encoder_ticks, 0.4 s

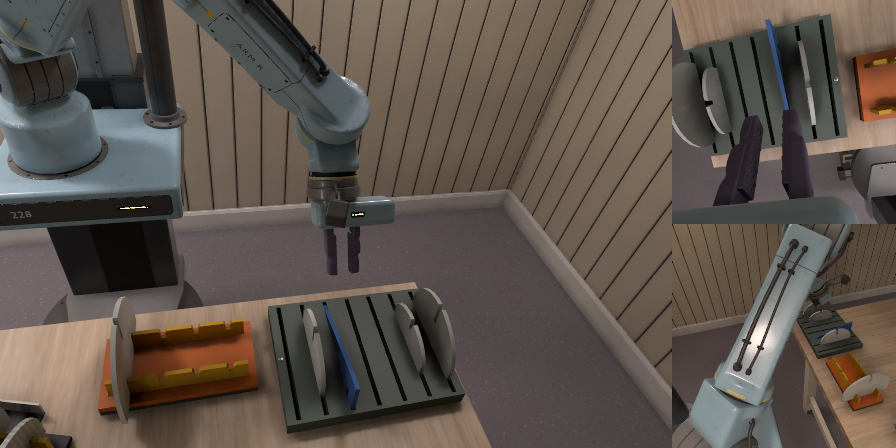R joints -34 43 29 99 -86 54 -87, 481 426 182, 53 0 -85, 1 -100 0, 18. Torso joints 521. Camera 896 280 641, -71 24 -66, 23 97 10
1661,2534,2374,3171,1068,2664,1055,18,521

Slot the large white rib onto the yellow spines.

1554,2658,2352,2941,1095,2756,955,18,521
